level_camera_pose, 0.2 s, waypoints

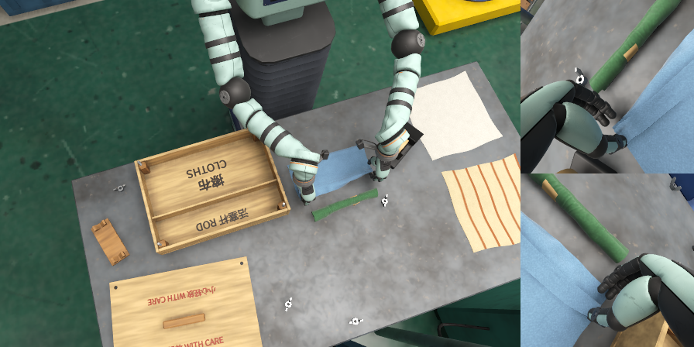R 150 1204 338, -11 93 34, 29 36 -89, 23, tips 13 22 104, 18 56 106, 3 58 105. L 373 1204 410, -11 93 35, -28 -37 89, 24, tips 12 -21 104, 18 -58 105, 3 -57 105. Base. Camera 2091, 1 95 31, 100 -1 0
R538801335489593534529536411023t500500500i500500500m500500500 L593801353489593535472463589024t500500500i500500500m500500500 B500500500

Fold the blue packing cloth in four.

R538801333490594533529534411024t500499500 L594801351490594533471466589025t500501500m500499500
